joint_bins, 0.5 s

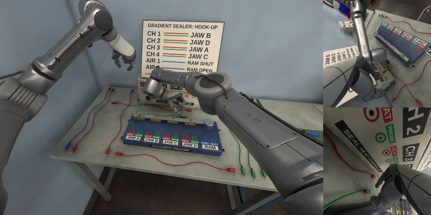R joints 88 10 -96 34 -119 101 -114, 712 -113 52, -40 -51 -76, 79 -62 1, 14, tips 15 29 134, 17 72 135, 7 47 80, -11 44 71. L joints 72 44 -34 94 77 -94 -48, 737 177 309, 46 28 -85, 5 94 34, 15, tips 15 -29 134, 16 -72 135, 7 -47 80, -11 -43 72. Torso joints 737. Base. Head 0 41. Camera 142 2 583, 75 0 -66, 0 -100 0

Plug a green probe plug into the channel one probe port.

130 142 121 162 125 123 124 34 128 128 128 128 128 128 128 128 128 128 128 128 128 128 128 128 128 128 128 35 128 128 128 128 128 128 128 128 128 128 128 128 128 128 128 128 128 128
